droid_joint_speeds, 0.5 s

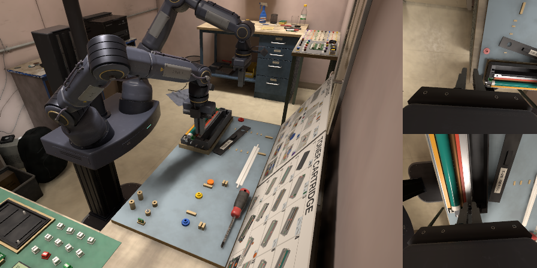R joints -7 53 38 92 -50 67 -24, 447 25 90, 0 1 -100, 100 0 0, 7. L joints 15 27 7 82 -24 70 -1, 502 345 166, 0 -1 -100, 1 -100 1, 14. Torso joints 518. Base. Camera 818 -738 636, -36 75 -55, 91 42 -2

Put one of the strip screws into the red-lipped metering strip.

[0.00, 0.00, 0.00, 0.00, 0.00, 0.00, 0.00, 1.00, 0.00, 0.00, 0.00, 0.00, 0.00, 0.00, 0.00, 0.87, 0.000, 0.000, 0.000, 0.000]
